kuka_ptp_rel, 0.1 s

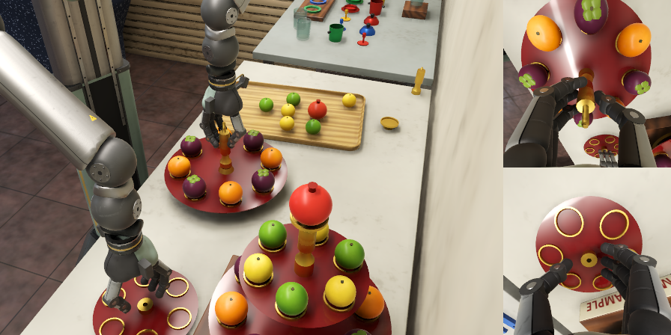R joints 78 30 -123 57 -51 11 31, 604 -333 845, 0 0 -100, -5 100 0, 43, tips 0 -32 145, 23 29 146, 0 29 146, -23 29 146. L joints 95 9 -126 101 -55 -2 7, 448 38 940, 0 0 -100, 99 13 0, 21, tips 0 18 145, 23 -9 145, 0 -20 147, -23 -10 145. Torso joints 888. Base. Camera 1129 -557 1585, -55 55 -63, 71 70 0

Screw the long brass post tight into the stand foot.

R: GRIP(43.2)
L: PTP_REL {A1 0.25, A2 -0.16, A3 -0.25, A4 0.05, A5 0.34, A6 0.35, A7 -11.64}
L: GRIP(5.7)
